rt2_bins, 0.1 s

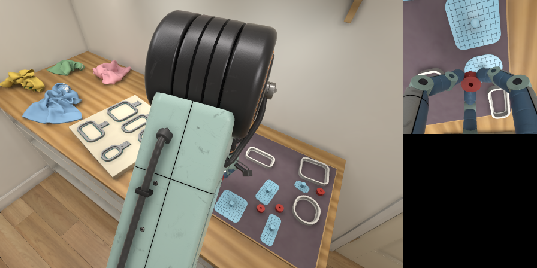R 461 98 931, -1 -1 -100, -73 69 0, 21, tips 0 -17 146, 17 10 145, -16 10 146. Base. Camera 81 -34 1551, 60 34 -72, 53 -84 4

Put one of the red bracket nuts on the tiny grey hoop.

0 127 150 127 128 129 145 244 128 128 128 128 128 128 128 128 128 128 128 128
